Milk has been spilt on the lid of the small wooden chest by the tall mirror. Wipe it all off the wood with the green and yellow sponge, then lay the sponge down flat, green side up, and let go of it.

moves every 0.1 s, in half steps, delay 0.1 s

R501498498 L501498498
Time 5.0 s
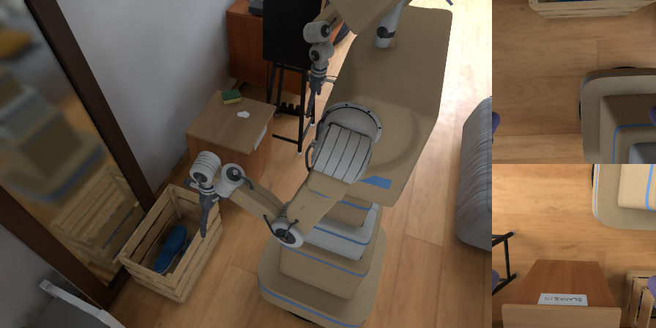C550 R560729521500600500459500409126t500426646i500574647e591636557 L467729392500600500541500591126t500575646i500426647e523692361

R501500498 L501502498
R501508498e504522498 L501510498e496512499
R502522497e507540497 L501522498e497526498
R502534497e506552499 L501534498e497538501
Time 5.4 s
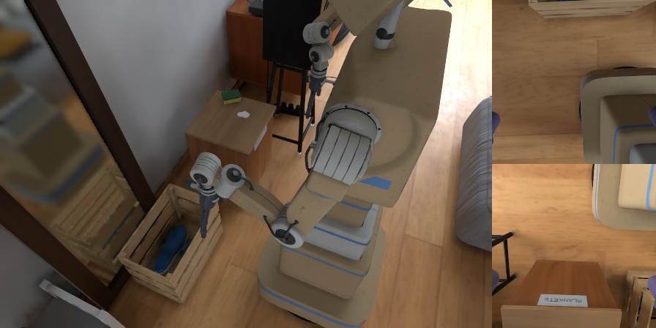C550 R561731520500600500459500409126t500426646i500574647e591638557 L467731392500600500541500591126t500575646i500426647e523693361

R501542498e506558499 L501542498e503542507
R500550500e507562497 L502552497e508546513
R500548500e504558498 L501550498e509544516
R501544498e501554498 L501546498e506544516
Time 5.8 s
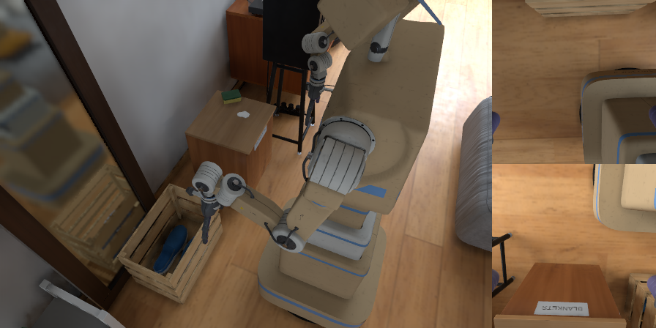C550 R561741521500600500459500409126t500426646i500574647e593650557 L467742392500600500541500591126t500575646i500426647e524702362

R501538498e501550498 L501540498e504544515
R502540497e500552500 L501540498e504544512
R501542498e500552500 L501544498e502544508
R499540497500500500500e500552500 L502544497e499544504
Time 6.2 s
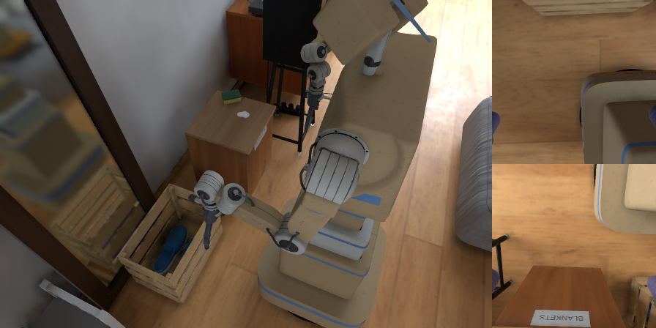C550 R561751520500600500459500409126t500426646i500574647e594661557 L467751392500600500541500591126t500575646i500426647e526711365

R501540498e500552500 L505548496499500497500e499544502
R501536498e500548500 L505544496e499544502
R501540498e500550500 L505548496499500497500e499544502
R501540498e500550500 L505548496e500544500
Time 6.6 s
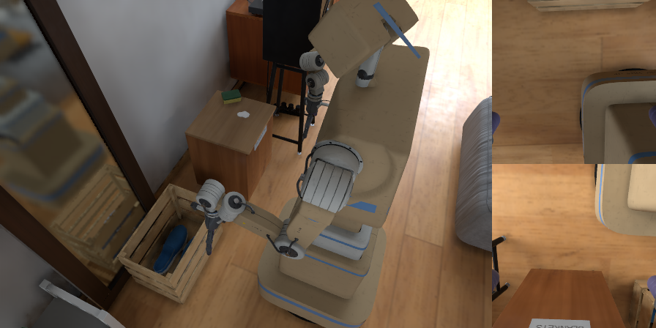C550 R561760520500600500459500409126t500426646i500574647e594671557 L468761391502600499541500591126t500575646i500426647e526721365

R501538498e500550500 L505548496499500497500e500544500
R501538498e500550500 L508550496e500544500
R499540497e500552500 L508550496498500496500e500544500
R498538499e500552500 L508548496e498544499
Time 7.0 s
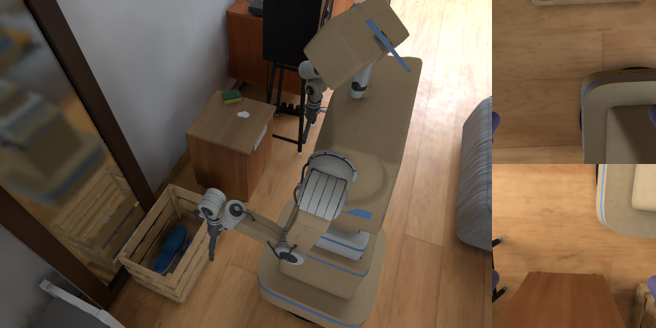C550 R561769520500600500459500409126t500426646i500574647e594682557 L469773391504600499541500591126t500575646i500426647e527730365

R500528500e499548502 L505538496e497542501
R501518498e497536501 L505526496499500497500e496536502
R501508498502500501500 Le495518504
L501502498500500500500
